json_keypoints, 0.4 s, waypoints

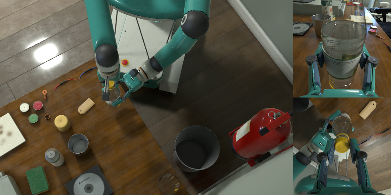R 609 -20 234, 0 0 -100, 19 -98 0, 31. L 616 -27 89, 76 -65 -9, -65 -76 0, 58. Camera 1059 163 1531, -31 -3 -95, -23 97 4
{"right": {"points": [609.0, -20.0, 353.5, 604.4, 4.7, 233.5, 614.0, -44.9, 233.5]}, "left": {"points": [525.2, 51.2, 99.8, 590.4, -56.3, 89.2, 641.3, 3.1, 89.1]}}

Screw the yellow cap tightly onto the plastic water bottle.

{"right": {"points": [608.9, -20.7, 342.4, 608.1, -10.7, 222.4, 610.1, -30.8, 222.4]}, "left": {"points": [525.0, 51.3, 100.3, 593.2, -52.7, 89.6, 638.0, -0.5, 89.6]}}
